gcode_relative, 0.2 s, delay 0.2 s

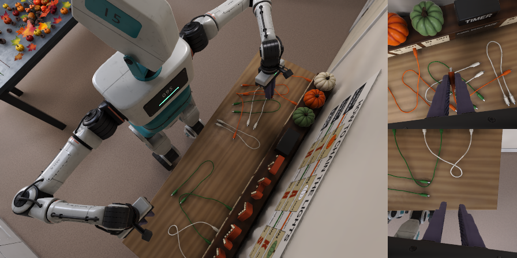R 368 -371 232, 6 0 -100, 0 -100 0, 26. L 384 351 189, 25 0 -97, 3 -100 1, 12. Base. Camera 525 -169 1123, -28 18 -94, 72 69 -9

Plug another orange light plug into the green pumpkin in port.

T2 G91 G1 X17.3 Y20.2 Z-44.9 A0.0 B-0.2 C2.0 S0.0
